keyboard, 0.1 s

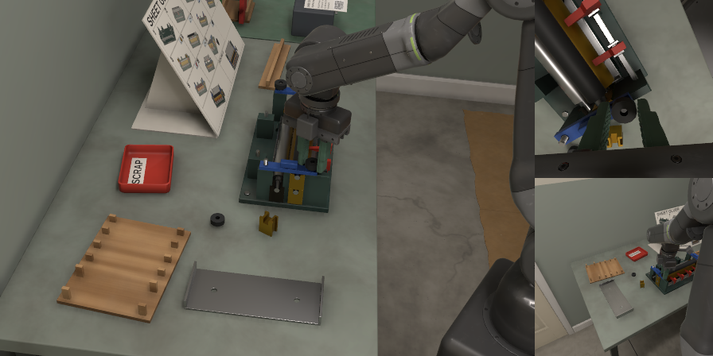R 122 788 1028, 1 100 0, 84 -1 -55, 29. Base. Camera 901, 3 63 78, 100 -5 0

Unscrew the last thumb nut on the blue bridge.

> r1 e13
